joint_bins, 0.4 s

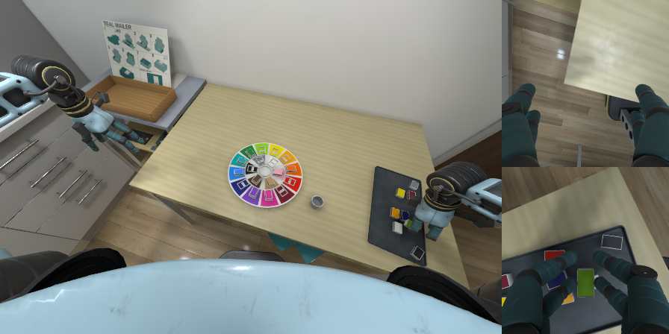R joints 70 99 -99 117 -114 85 62, 258 -519 74, -26 -33 -91, -78 63 0, 17, tips 19 -17 131, 19 16 131, -19 19 132, -19 -18 131. L joints 107 81 -108 98 -88 88 -73, 438 443 196, 0 0 -100, 0 -100 0, 112, tips 19 66 131, 19 -66 131, -19 -66 131, -19 66 131. Torso joints 678. Base. Camera 120 3 610, 52 3 -85, 5 -100 0

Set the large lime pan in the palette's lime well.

131 88 136 149 112 145 114 40 128 128 128 128 128 128 128 127 128 128 128 128 128 129 128 129 128 128 128 255 128 128 128 128 128 128 128 128 128 128 128 128 128 128 128 128
